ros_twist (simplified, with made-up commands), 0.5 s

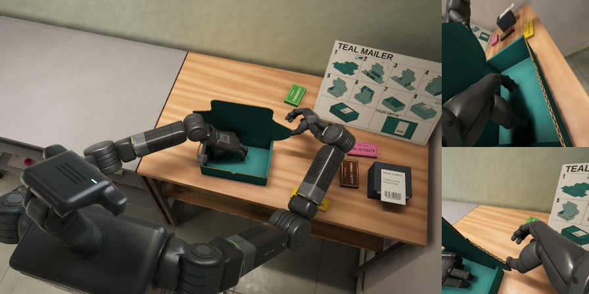R 597 -341 918, -4 67 -75, 100 7 1, 38, tips 14 21 124, 24 74 126, 6 74 125, -10 40 66, -21 39 60. L 484 -158 797, 0 -1 -100, -30 95 -1, 77, tips 15 -1 125, 24 -93 125, 6 -93 125, -10 -40 66, -21 -39 59. Base. Camera -88 -335 1969, 45 16 -88, 28 -96 -4

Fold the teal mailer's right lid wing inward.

right_twist: {linear: {x: -0.088, y: 0.040, z: 0.016}, angular: {x: 0.00, y: 0.00, z: 0.00}}
right_gripper: {position: 0.040}
right_thumb: {thumb_x: 0.003, thumb_y: -0.004, thumb_z: 0.003}
right_index: {index_x: 0.000, index_y: 0.000, index_z: 0.000}
right_middle: {middle_x: 0.000, middle_y: 0.000, middle_z: 0.000}
right_ring: {ring_x: 0.000, ring_y: 0.000, ring_z: 0.000}
right_little: {little_x: 0.000, little_y: 0.000, little_z: 0.000}
left_twist: {linear: {x: -0.001, y: 0.000, z: 0.000}, angular: {x: 0.00, y: 0.00, z: 0.00}}
left_gripper: {position: 0.083}
left_thumb: {thumb_x: 0.000, thumb_y: 0.002, thumb_z: -0.001}
left_index: {index_x: 0.000, index_y: 0.000, index_z: 0.000}
left_middle: {middle_x: -0.001, middle_y: -0.002, middle_z: 0.001}
left_ring: {ring_x: 0.000, ring_y: 0.000, ring_z: 0.000}
left_little: {little_x: 0.000, little_y: 0.000, little_z: 0.000}
cmd_vel: {linear: {x: 0.000, y: 0.000}, angular: {z: 0.000}}
